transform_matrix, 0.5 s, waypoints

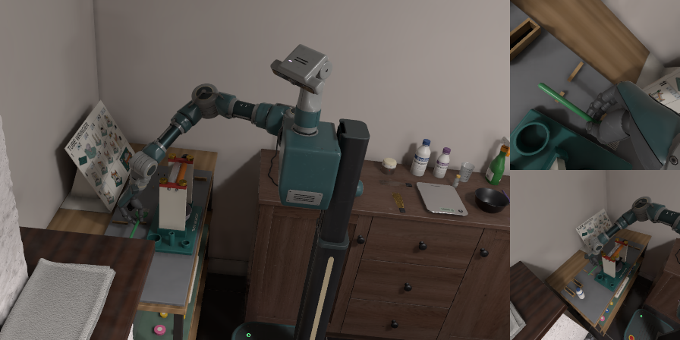R 576 -64 67, -39 -1 -92, 92 2 -39, 6, tips 15 36 124, 24 56 125, 6 57 126, -10 41 57, -22 41 51. Base. Camera 206 1353 1194, -1 -85 -52, -99 -5 10
matrix: -0.020 0.921 -0.388 0.576 1.000 0.018 -0.009 -0.064 -0.001 -0.389 -0.921 0.067; gripper: 0.006; thumb: 0.015 0.036 0.124; index: 0.024 0.056 0.125; middle: 0.006 0.057 0.126; ring: -0.010 0.041 0.057; little: -0.022 0.041 0.051
base: 0.000 0.000 0.000

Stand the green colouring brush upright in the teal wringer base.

matrix: -0.472 0.826 -0.308 0.554 0.881 0.443 -0.165 -0.028 0.000 -0.349 -0.937 0.118; gripper: 0.000; thumb: 0.017 0.045 0.121; index: 0.023 0.052 0.124; middle: 0.006 0.053 0.123; ring: -0.010 0.042 0.056; little: -0.021 0.041 0.051
